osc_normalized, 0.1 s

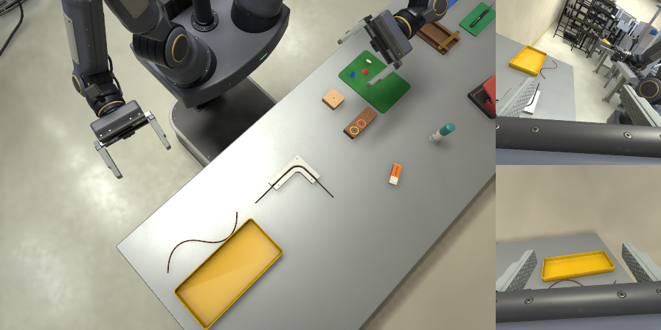R 289 -432 1102, 98 -17 -7, -16 -99 4, 110. L 458 84 1114, -10 -99 -7, -93 6 37, 110. Camera 621 -422 1814, -22 20 -96, 69 72 -1

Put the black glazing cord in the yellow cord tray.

[0.000, 0.000, 0.002, 0.000, 0.000, 0.000, -0.27, 0.000, 0.000, 0.000, 0.000, 0.000, 0.000, -1.00]
